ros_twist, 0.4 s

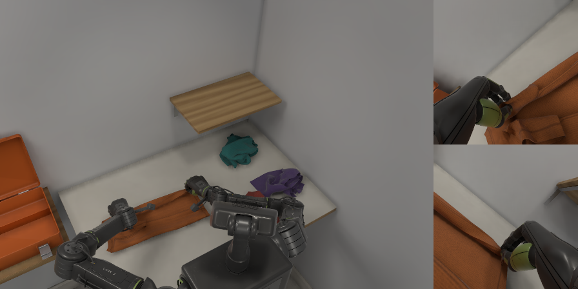R 583 -157 29, 47 5 -88, 88 10 47, 0, tips 15 48 121, 18 59 126, 4 54 124, -13 50 122, -28 53 109. L 593 146 44, 19 -1 -98, -98 7 -19, 0, tips 18 -47 121, 25 -59 126, 3 -54 124, -13 -52 122, -27 -54 110. Base. Camera -413 395 1429, 59 -41 -70, -53 -85 5

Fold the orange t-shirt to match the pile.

right_twist: {linear: {x: -0.008, y: 0.003, z: -0.008}, angular: {x: 0.00, y: -0.07, z: 0.00}}
right_gripper: {position: 0.000}
right_thumb: {thumb_x: 0.000, thumb_y: 0.000, thumb_z: 0.000}
right_index: {index_x: 0.000, index_y: 0.000, index_z: 0.000}
right_middle: {middle_x: 0.000, middle_y: 0.000, middle_z: 0.000}
right_ring: {ring_x: 0.000, ring_y: 0.000, ring_z: 0.000}
right_little: {little_x: 0.000, little_y: 0.000, little_z: 0.000}
left_twist: {linear: {x: -0.017, y: 0.000, z: -0.020}, angular: {x: -0.01, y: -0.02, z: -0.02}}
left_gripper: {position: 0.000}
left_thumb: {thumb_x: 0.002, thumb_y: -0.003, thumb_z: 0.000}
left_index: {index_x: 0.000, index_y: 0.003, index_z: 0.000}
left_middle: {middle_x: 0.000, middle_y: 0.000, middle_z: 0.000}
left_ring: {ring_x: 0.000, ring_y: 0.003, ring_z: 0.000}
left_little: {little_x: 0.000, little_y: 0.003, little_z: 0.000}
cmd_vel: {linear: {x: 0.000, y: 0.000}, angular: {z: 0.000}}
